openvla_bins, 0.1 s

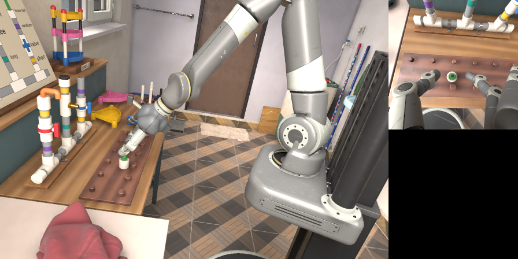R -224 49 910, -69 63 34, 4 -45 89, 59, tips 0 -42 176, 30 125 157, 0 40 178, -30 122 159. Base. Camera 544, 15 -90 -42

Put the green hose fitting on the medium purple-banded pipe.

128 134 131 128 128 128 83 128 128 128 128 128 128 128 128 128 128 128 128 128 128 128
